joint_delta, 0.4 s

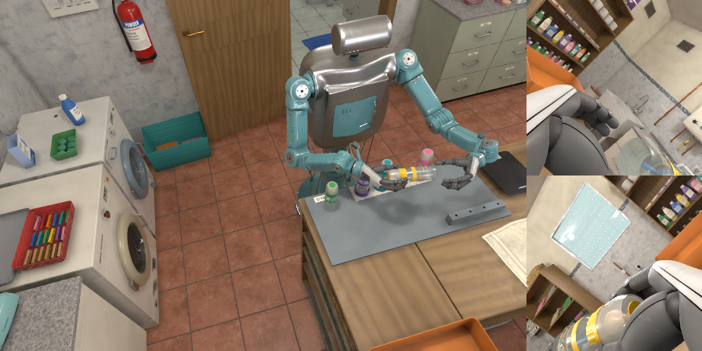R joints 28 12 -20 112 37 -33 82, 565 -35 1133, 28 95 9, 96 -28 0, 39, tips 16 19 124, 22 72 125, 4 73 125. L joints 54 18 -13 68 103 -66 24, 605 95 1140, -29 -96 0, -96 29 0, 70, tips 15 -4 125, 21 -89 125, 5 -89 125. Torso joints 322. Base. Camera 1172 -623 2063, -64 10 -76, 27 96 -9

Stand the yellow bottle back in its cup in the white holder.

R542506481524465381511485t502522495i499486496m501492497 L554561462508444449496499t500500500i500500500m500500500 B500500500
